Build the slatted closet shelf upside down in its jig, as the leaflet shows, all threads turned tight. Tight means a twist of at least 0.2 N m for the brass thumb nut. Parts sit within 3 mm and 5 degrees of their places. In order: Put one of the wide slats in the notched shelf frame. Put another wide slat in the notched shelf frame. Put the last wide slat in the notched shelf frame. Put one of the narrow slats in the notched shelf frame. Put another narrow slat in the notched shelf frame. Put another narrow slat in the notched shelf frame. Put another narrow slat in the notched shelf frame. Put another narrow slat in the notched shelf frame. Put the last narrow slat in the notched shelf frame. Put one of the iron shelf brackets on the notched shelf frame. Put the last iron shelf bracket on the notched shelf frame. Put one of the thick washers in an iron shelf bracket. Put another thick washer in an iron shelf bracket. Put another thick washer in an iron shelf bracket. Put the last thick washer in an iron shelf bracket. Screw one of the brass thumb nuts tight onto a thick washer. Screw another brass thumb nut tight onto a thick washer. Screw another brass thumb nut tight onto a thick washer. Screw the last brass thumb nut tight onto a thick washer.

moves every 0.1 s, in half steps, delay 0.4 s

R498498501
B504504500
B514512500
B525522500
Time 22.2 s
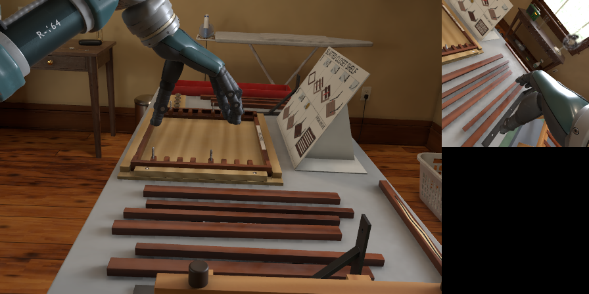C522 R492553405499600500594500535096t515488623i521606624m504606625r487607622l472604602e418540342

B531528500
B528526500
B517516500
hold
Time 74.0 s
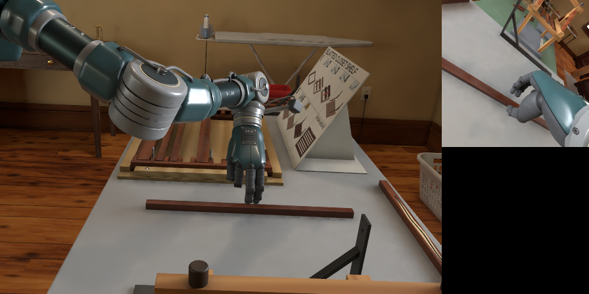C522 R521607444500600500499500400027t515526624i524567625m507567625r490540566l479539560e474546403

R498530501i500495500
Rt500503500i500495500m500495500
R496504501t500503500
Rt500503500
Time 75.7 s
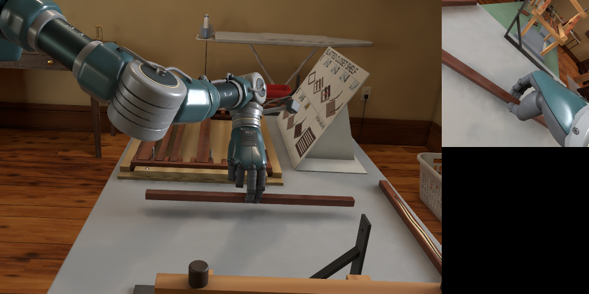C522 R521606444500600500509500400013t515532624i524560625m506560625r490540560l479539554e473545402

R457468615502434499500t502515495i498492497l500501499e520488534
R451472628502438501500r500501499e523494552
R448476633502442501500i499492497r499501499l500501499e522502566
R447480637502448499500t501516495r499502499e520504578
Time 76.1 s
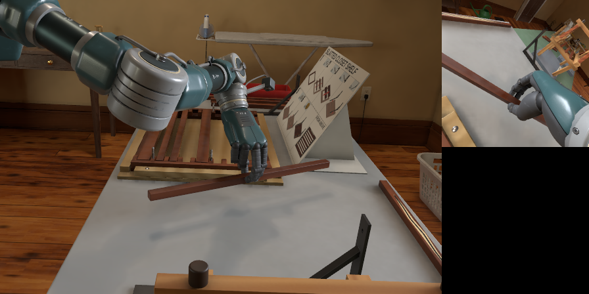C522 R518598456500600501555501416013t515532624i524559625m506560625r490541557l479540552e475540401

R445486636502452499500t501517494i499491497m499492496e518504588
R442490638501456498500e514506595
R442496638500458500500e508506600
R442500638502462501500t502518494m500491496e501506604
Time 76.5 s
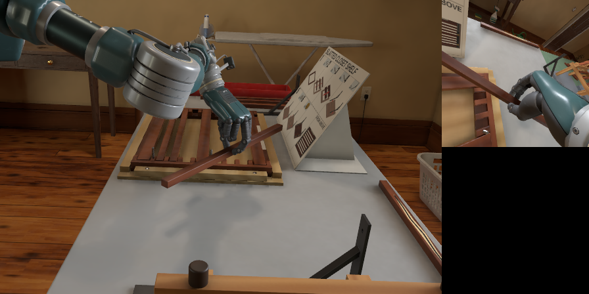C522 R510593478499600502582501443013t515531624i523559625m507560625r490542556l478541551e479540410

R443506636502466499500t502519494i498490497e494506606
R443516634502468499500e486510606
R445528628502470499500e476514603
R453538605502478501500t502518494i498491496e473516584
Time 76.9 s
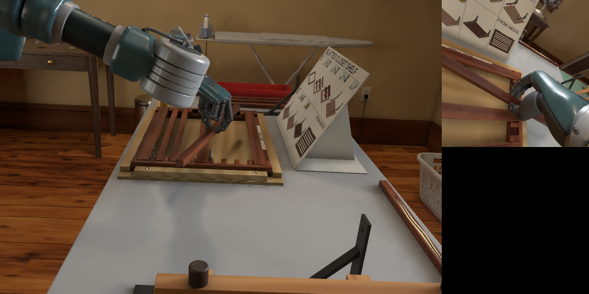C522 R497591509499600502597501475013t515532624i524559625m506560625r490543556l478542551e482541434

R467544568502486501500t502517495i498492497m499492497
R483538533t502516495
R495520511501498498500
hold
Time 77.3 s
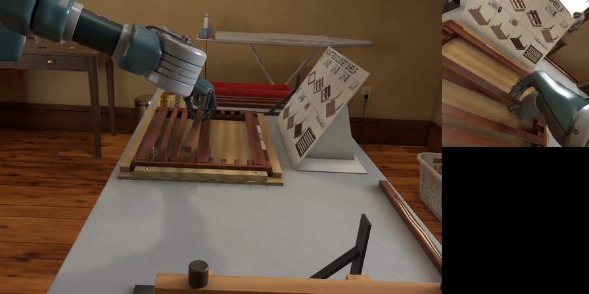C522 R486595535499600503600501496013t515532624i524559626m507560625r490543556l478542551e477543455

hold
R498500499502500501500
hold
hold
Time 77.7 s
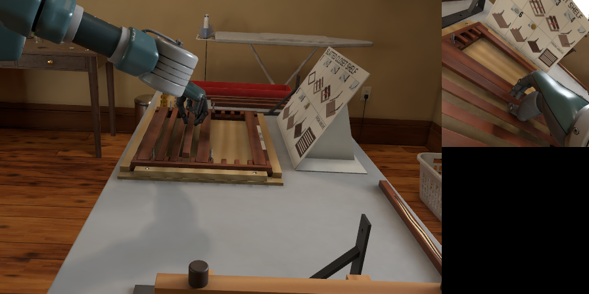C522 R483601542499600503600501501013t515531624i523559625m506560625r490543556l478542551e475546459

R498498499
hold
hold
hold
